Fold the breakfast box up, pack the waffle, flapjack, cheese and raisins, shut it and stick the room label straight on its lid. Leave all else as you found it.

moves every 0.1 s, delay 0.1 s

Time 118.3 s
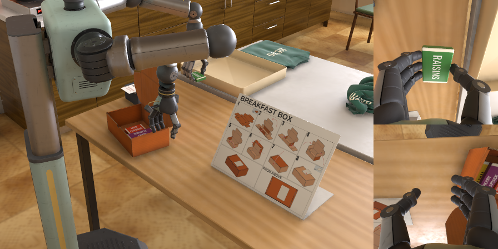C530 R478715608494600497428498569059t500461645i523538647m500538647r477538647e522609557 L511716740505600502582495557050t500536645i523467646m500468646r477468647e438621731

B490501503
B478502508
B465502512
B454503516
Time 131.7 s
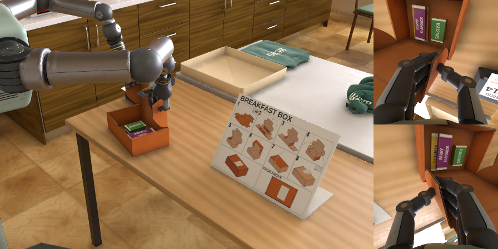C530 R471703634488591540449460576000t500492643i523505647m500507646r477509646e469619532 L440702682537589475446543572000t500509643i523496646m500494647r477491646e342623716

R484505502507518500500t500516492i500490495 L480517485508498480500
R482510496511510492500 L477521486511502477500
R480513491514502484500i500489494r500487495 L479523487512503477500i500513494r500512495e456520500
R480516488515498480500e494521465 L481526487513504478500
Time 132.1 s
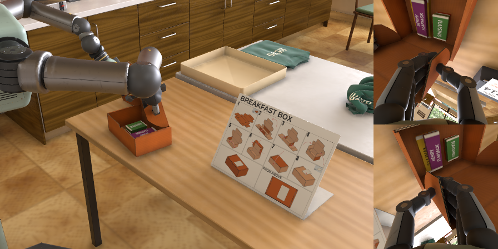C530 R465706633503586551458454579000t500492644i523506647m500507646r477507646e469625525 L434707678561578486458547578000t500509643i523495646m500494647r477492646e326629718

R481518489514497479500 L483527489513504478500t500486494i500513493
R482518491513496480500 L485528491514503479500e474534491
R483519492512496481500 L487528494514503480500i500515492r500511495e484537489
R486520493511496482500i500487493r500490495e481544475 L490527496513503482500
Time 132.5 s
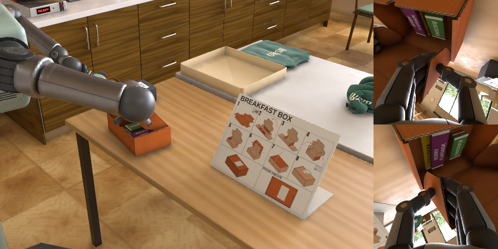C530 R458714629525569568441455567000t500491644i523507648m500507646r477506646e466636511 L428715674582557497475541588000t500509643i523495646m500494647r477492646e311639716

R488521493510496482500e476551478 L492527497513502483500
R491521494510496482500e476549487 L495522498511502486500
R492523495511496481500 L497514499506501492500
R493520496510497482500 L499506499
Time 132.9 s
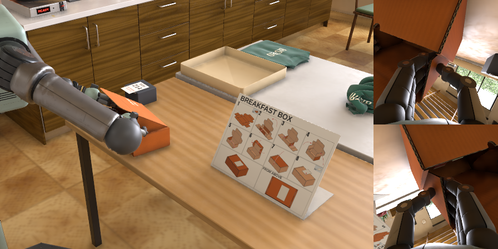C530 R455722626539549578428464559000t500491644i523507648m500507647r477506646e457656502 L425724673593538502486530594000t500509643i523496646m500494647r477492646e310652712

R495513497506498489500
hold
L500498498500501500500
hold
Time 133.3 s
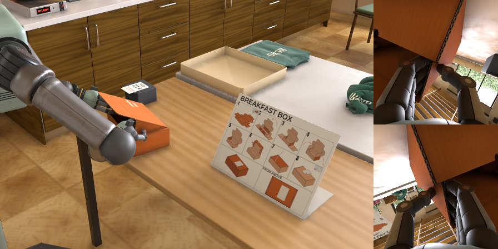C530 R455725625545536582423469556000t500492643i523507647m500507647r477507646e452665503 L425725674593537503486529595000t500509643i523496646m500494647r477491646e311654711

R496505500499498499500t500510496i500491496m500494497r500493497 Lt500491496i500508495m500507497r500507497
Rt500502499i500498499m500499499r500499499 Lt500498499i500502499m500501499r500501499
Rt500499500i500501500m500501500r500501500 L500497498t500501500i500499500m500499500r500499500
R496504500
Rt500499500r500501500 Lt500501500i500499500m500499500r500499500
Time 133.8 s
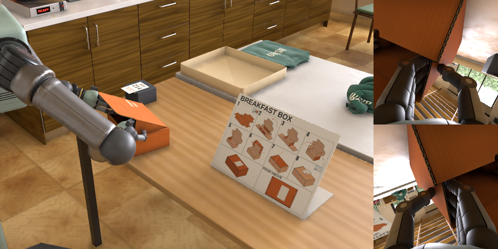C530 R454725625544537582423469556000t500491644i523508647m500509647r477509647e452665503 L425725673593537502486529595000t500511644i523495646m500493647r477490646e311654711

Rt500499500i500501500m500501500 Lr500499500
Rt500496500i500504500m500504500r500504500 Lt500503500i500496499m500496500r500496500
Rt500490501i500509500m500509500r500508500 Lt500509500i500489500m500490500r500492500
R495499498499499500500t500484501i500512500m500511500r500510500 L497498497500500501500t500515500i500486500m500487499r500489500
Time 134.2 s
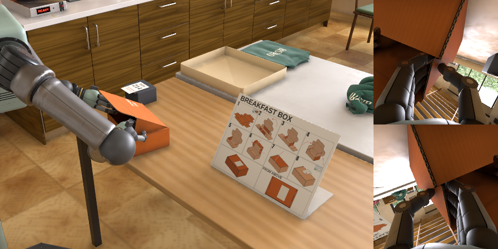C530 R454725625544537582423469555005t500489643i523511647m500511647r477511647e452665503 L425724673593537502486530595006t500514644i523492646m500491647r477488646e311654711

R488493494497500501500t500480501i500511499m500510500r500510500 L489491493500499503500t500517501i500487501m500488500r500491501
R482486489495500502500t500481501 L481482490500499506500t500510501
R477475485493500504500t500490501 L475474486499499508500t500502500r500497500
R479470482491500504500t500501500e506479486 L473470490500500510500t500497500
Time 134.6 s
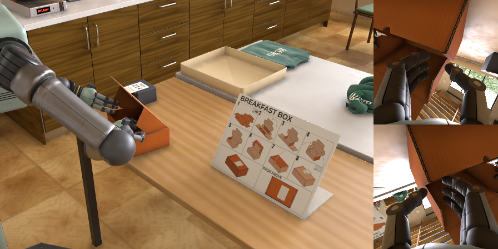C530 R450723622544541580424470557032t500472644i523522646m500521647r477521647e451664501 L421721671591541503484529594032t500528645i523479646m500478647r477479647e307651712

R491473478488498502500t500506500 L475472504504503513500t500496500
R502475474486496501500t500506500 L478475517507505515500
R508479475485494500500t500504500e510446477 L484481524506505515500
R512484477486493499500e510446487 L490488528504504515500
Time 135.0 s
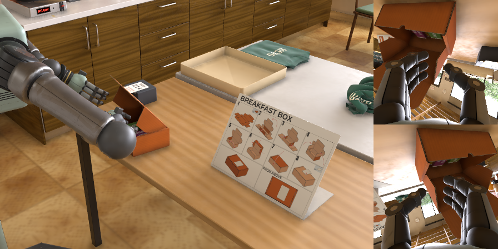C530 R445710612539558572423478559031t500474645i523523646m500523647r477523647e455645490 L409708673581559502483520596030t500525645i523478647m500477647r477477646e292632712

R515488478486493500500e509449496 L494491533504504516500
R512488483485492501500e512454506 L503495533500501516500
R507486489483490503500 L516499531493495516500
R503484494482489505500 L526502529488492516500
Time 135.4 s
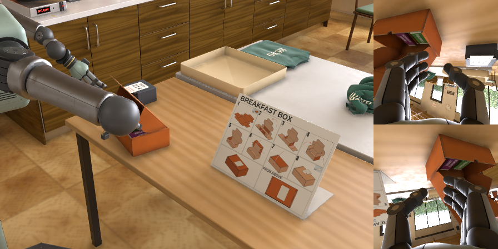C530 R449705605532569564416489554030t500475645i523523646m500523647r477523647e458630489 L407705684568573502483514598030t500525645i523478647m500477647r477477646e292627713

R500483498481487507500 L532504530486490518500
R496480502479485508500 L536504531485488519500
R492479505479484508500 L540504526485487520500e575500504
R489478508479483508500 L544505520485486520500e581498497
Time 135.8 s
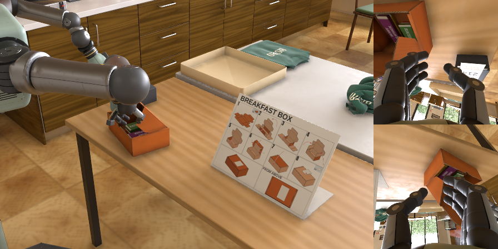C530 R448697604511589545407494535030t500475645i523523646m500523647r477523647e465610506 L422708699545589492461528588030t500525645i523478647m500477647r477477646e323628718

R486479512480481507500e506465555 L549506506488485518500e587498489
R482480517481480506500e501465562 L552508491492486517500
R476483525485478505500e496472567 L552509480495487516500
R471485533489477503500 L550509475497488514500e585494457
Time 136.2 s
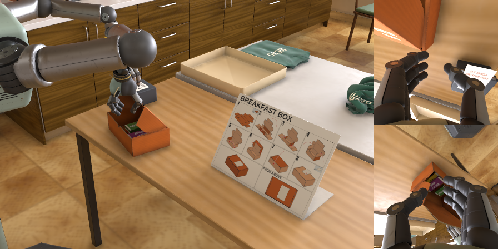C530 R442690608495597522401492513030t500475645i523523646m500523647r477523647e466599523 L441711701525595482439529573030t500525645i523478647m500477647r477477646e350628713

R471489533492479502500 L543509476498490512500e575490451
R473492531494481501500 L536507480499491510500e566492447
R474493529496483501500 L531510481499492508500e558500442
R472492533496481501500 L525519475500495505500e545512444
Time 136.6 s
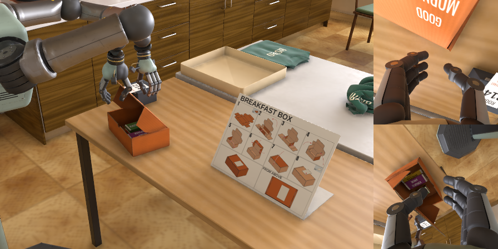C530 R430686622488599506402489482030t500475645i523523646m500523647r477523647e462592549 L460715691509598480423519561030t500525645i523478647m500477647r477477646e382625694

R469492538495478501500 L519530469500497502500e532524451
R471493535496480500500 L511533471e520526463
R477495526497485500500 L505526478e512521474
R487496514498492500500 L501514487e506512486
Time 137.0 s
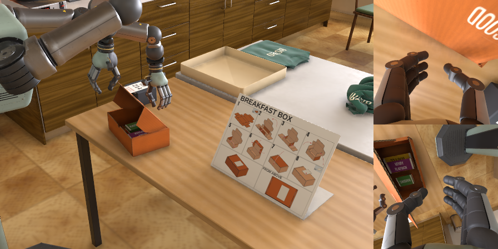C530 R417682638487599495413486452030t500475645i523523646m500523647r477523647e449587575 L469728679505598479419516556030t500525645i523478647m500477647r477477646e398634672

Le503506493
hold
R500500498
hold
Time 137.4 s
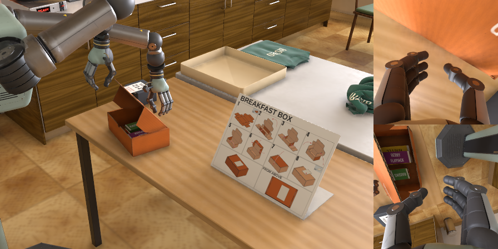C530 R415682640487599493416485449030t500475645i523523646m500523647r477523647e448587577 L470730677505598479419516556030t500525645i523478647m500477647r477477646e398635672

hold
R498499499 L496499498
R498498499 L496498498
L496498498
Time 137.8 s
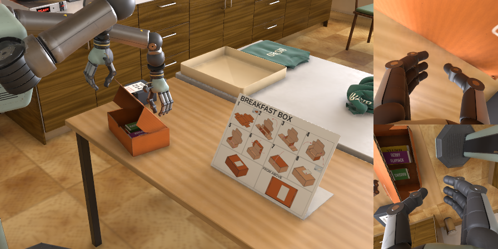C530 R415682640487599493416485449030t500475645i523523646m500523647r477523647e448587577 L470730677505598479419516556030t500525645i523478647m500477647r477477646e398635672

R499499499
hold
hold
R504509504 L494502492500501500500
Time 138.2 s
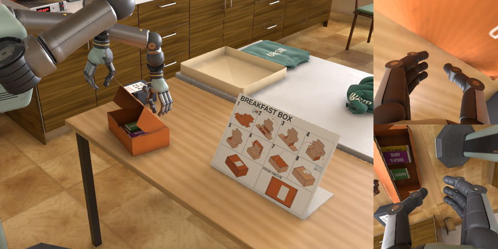C530 R414682640487599493416485449030t500475645i523523646m500523647r477523647e448587577 L470730677505598479419516556030t500525645i523478647m500477647r477477646e397634673

R508518507501501500500 L490504487
R504520504 L492502491500501500500
R498520499501501499500
R493521496501500498500
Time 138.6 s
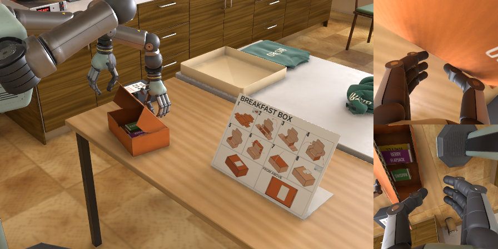C530 R416689643486599494415485449030t500475645i523523646m500523647r477523647e448591579 L468732674505598479420516557030t500525645i523478647m500477647r477477646e395635677

R492524494502500497500 L498499498
R495532495502500497500
R500541498501500497500
R509552503500500498500t500496501
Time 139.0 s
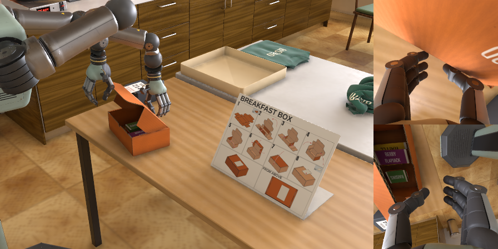C530 R412699640493600498414493449027t500478644i523523646m500523647r477523647e449596581 L468731674505598479420517558028t500523645i523478647m500477647r477477646e395635676

R515554507501500498500t500496501e498533513 Lt500502501
R517543508502501498500t500496501e497525510 Lt500503501
R517528508501501498500
R510514504501500499500
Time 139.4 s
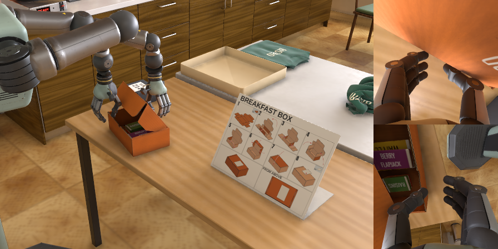C530 R419720644497600500414498449030t500475645i523523646m500523647r477523647e448608586 L468732674505598479420516558029t500524645i523478647m500477647r477477646e395634676

R504505501t500498500
R500500499500500500500 Lt500502500
hold
R497498498t500498500i500501501m500502500r500502500 Lt500502500
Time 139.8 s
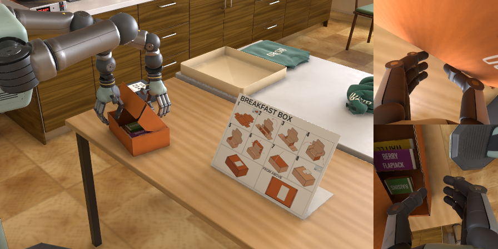C530 R421722645499600500414499449031t500474645i523523646m500523647r477523647e448610587 L468731673505598479420516558030t500525645i523478647m500477647r477477646e395635677

R486490491499500502500t500494499i500505500m500505500r500505500
R475480484498500504500t500490499i500508500m500509500r500508500
R475465479498500505500t500486499i500511500m500511500r500510500
R483452478497501505500t500484499i500511500m500511500r500511500
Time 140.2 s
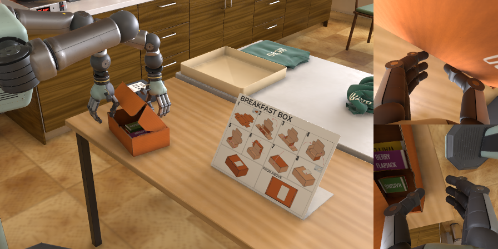C530 R413714639494600498414494449048t500465645i523530647m500531647r477530647e449605584 L468732673505598479420516558030t500525645i523478647m500477647r477477646e395635677

R498445482497500505500t500482498i500512500m500511500r500512500
R512446488t500492500i500509500m500509500r500509500e506467476
R527453498499500502500t500499501e502470480
R539464507e499478487
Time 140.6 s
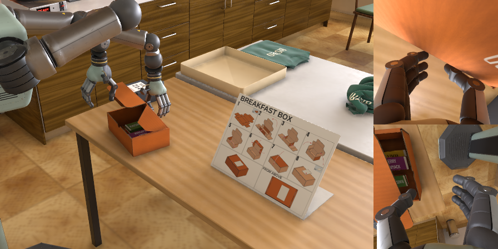C530 R415693634490599496415490449071t500452644i523541647m500541647r477541647e452595576 L468732673505598479420516558031t500526645i523478647m500477647r477477646e395635677

R547480516 Lt500499500
R551493522499500500500r500501500
R552499525t500501500 L498499499
R545504522500500500500
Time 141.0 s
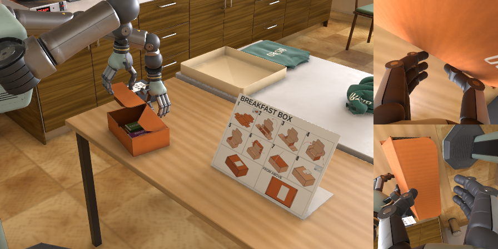C530 R439686644489599495415488449070t500455645i523543647m500543647r477542647e450589575 L468732673505598479420516558031t500525645i523478647m500477647r477477646e395635677

R524516510500501500500
R501528498499500501500
R488534492
R486534491
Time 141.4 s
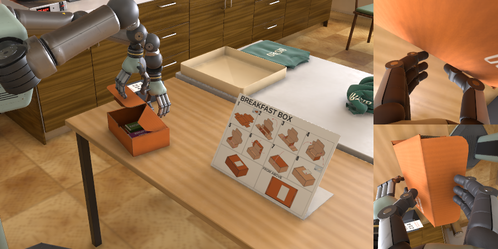C530 R444697646487599494415486449070t500455645i523543647m500543647r477543647e450597579 L468732673505598479420516558030t500525645i523478647m500477647r477477646e395635677

R492533494504500493500e506514498
R498531498508500486500
R502528501509500484500
R504526502508500486500m500499499
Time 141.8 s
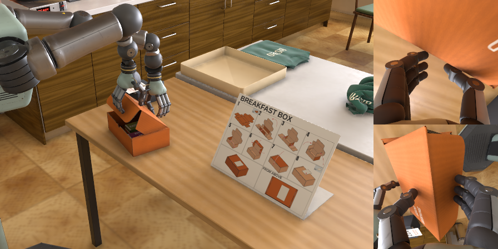C530 R442709645500600501414501449071t500455645i523544647m500544647r477544647e452601578 L468731673505598479420516557030t500525645i523478647m500477647r477477646e395634677

R502525501508500487500
R499522499508500487500
R495520497508500487500r500498500
R493515496507500489500i500498500m500498500
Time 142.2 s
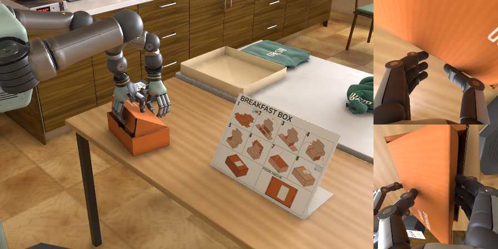C530 R442720645521597514416525451071t500455645i523544647m500544646r477544647e452606580 L468732673505598479420516558030t500525645i523478647m500477647r477477646e395635677

R495509497504500493500 Lt500499500
Rr500497500
Ri500499500r500499500
Rt500505500i500498500m500497501r500498500
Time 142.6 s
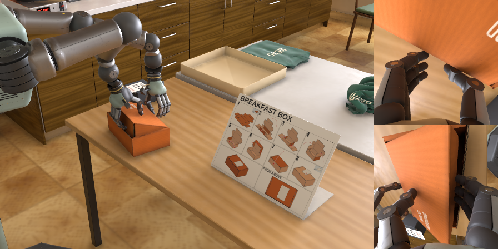C530 R441722644527595517418532452072t500454645i523544647m500544646r477544647e452608581 L467732673505598479420516558030t500524645i523478647m500477647r477477646e395635677

R499500499499500502500t500507500i500497500r500497500 L499497501t500502500i500498500m500498500r500498500
R495504496494500511500 L501489513501500500500t500505500i500494500m500495500r500495500
R491508492488500520500m500497500 L501479527501502500500t500509500i500491500m500492500r500492500
R493510493486499524500 L492473535503510499500m500493500r500493500
R497508495487499522500e498513505 L481472539506519497500
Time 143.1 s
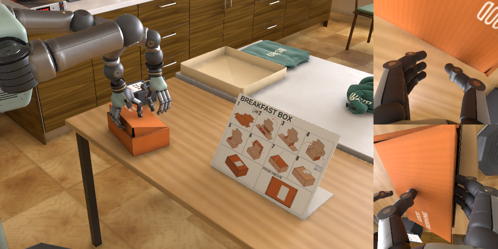C530 R439724643509599507414511450072t500454645i523543647m500543647r477543647e453611580 L468726681504598480422516560041t500530645i523471647m500471647r477471647e395630677

R505494497497500506500t500509500i500496500m500496500r500497500 L473474540508524497500
R512479498507500488500t500499500i500501500m500501500r500501500 L471476538509526497500
R517470497513500478500 L473482528510525497500e477475525
R516474497512500480500 L479488518510521497500
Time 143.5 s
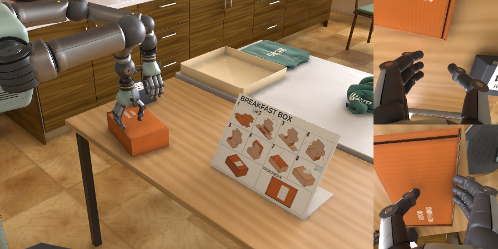C530 R443721642510599507415512449065t500459645i523541647m500541647r477542647e454605576 L458716699504600491448510585047t500533645i523468647m500468647r477468647e383618693

R508486498 L489494507
hold
R501501500500500500500
hold
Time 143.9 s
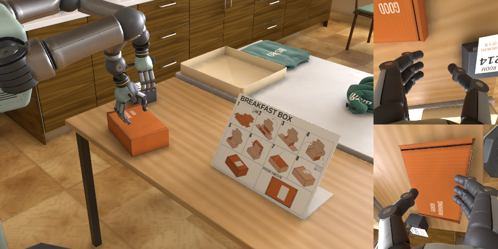C530 R447716642523596515417527451069t500456645i523543647m500542647r477543647e454603575 L454714702505600497461505592047t500533645i523468647m500468647r477468647e381616696

R499499498
hold
R499498498501500499500 L498498499501501500500
R501496498502500497500 L497498501502503500500
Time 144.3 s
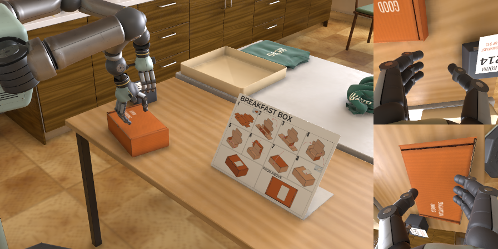C530 R447716642523596515417527451069t500456645i523543647m500542647r477543647e455603575 L454714702505600497461505592047t500533645i523468647m500468647r477468647e381616696

R510493498503500494500 L494497504504507499500
R528490497505500491500 L486496509509514498500
R544491495505500491500 L479495513513520497500
R553496495503501494500 L477496513515522496500
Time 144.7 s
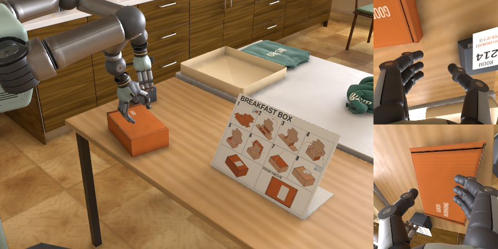C530 R455713642533592520421538453069t500456645i523543647m500542647r477543647e457600571 L450713706507600506476496597047t500533645i523468647m500468647r477468647e374612701

R554500495 L478498512516523496500
R545502496501500500500e512513481 L479499511516523496500
R533501496e510513485 L478499512517523496500e473498515
R516501497 L477499511517522496500e470502516
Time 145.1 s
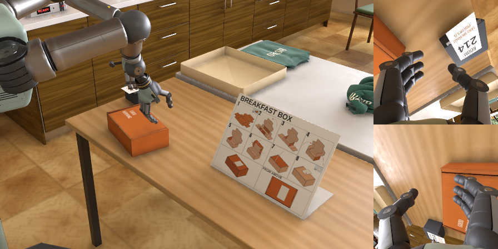C530 R475713641536591522422542454069t500456645i523543647m500542647r477543647e460603565 L442712711517596523504476597047t500533645i523468647m500468647r477468647e366608706

L478499511516522496500e466510517
L478500512516522496500e463511516
L477501512516522496500e457516516
R500499499 L478501511516522495500e450518515
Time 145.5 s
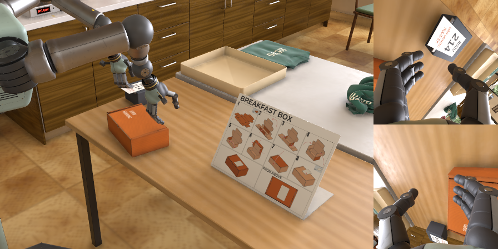C530 R479713640536591522422542454069t500456645i523543647m500542647r477543647e461604563 L432712717535585539536449578047t500533645i523468647m500468647r477468647e345612715

L478504510516522496500e445524512
L476512506515521496500e442529507
R499499499 L475520501512517497500e448531503
L478524496507509498500e468523501
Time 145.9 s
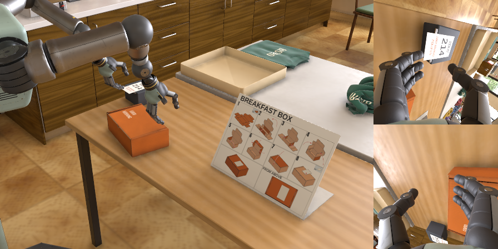C530 R479713640536591522422542454069t500456645i523543647m500542647r477543647e461604563 L424715721550575543552434554047t500533645i523468647m500468647r477468647e327620718

L486522493e489516499
L495512494501501499500e499508499
Le501502500
hold
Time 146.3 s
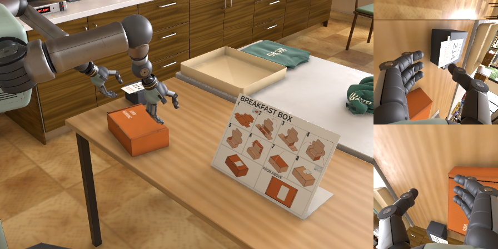C530 R479713640536591522422542454069t500456645i523543647m500542647r477543647e461604563 L417723720555571544555430545047t500533645i523468647m500468647r477468647e318628718

L499499498
hold
hold
R500499498 L501500498
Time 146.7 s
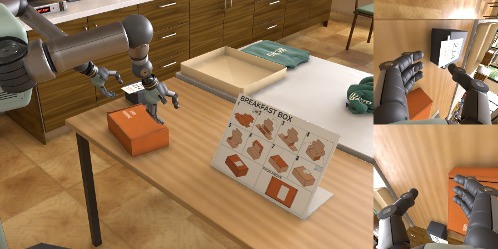C530 R479713640536591522422542454069t500456645i523543647m500542647r477543647e461604563 L417723720555571544555429545047t500533645i523468647m500468647r477468647e318627718

L503500498
L502499498
hold
hold
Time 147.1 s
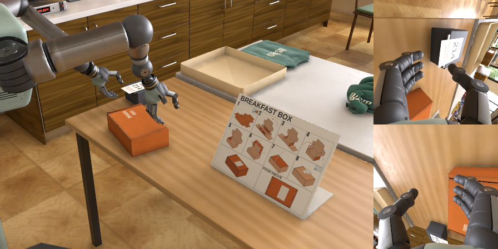C530 R479713640536591523422542454069t500456645i523543647m500542647r477543647e461604563 L418724720555571544555430545047t500533645i523468647m500468647r477468647e319628718

L506508506t500499500i500501500m500502500r500501500
L512517514500501500500t500495500i500505500m500505500r500505500
R500499499 L514516514m500506500
L514508512t500495500i500505500m500506500r500505500
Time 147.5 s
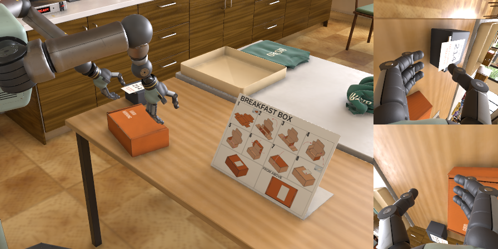C530 R479713640536591523422542454069t500456645i523543647m500542647r477543647e461604563 L421728723555571544555430545045t500532645i523470647m500470647r477470647e322629718

L514502511t500495500i500505500m500506500r500505500
L512499509t500495500i500505500m500506500r500505500
L507499505t500495500i500505500m500506500r500505500
Lt500495500i500505500m500506500r500505500
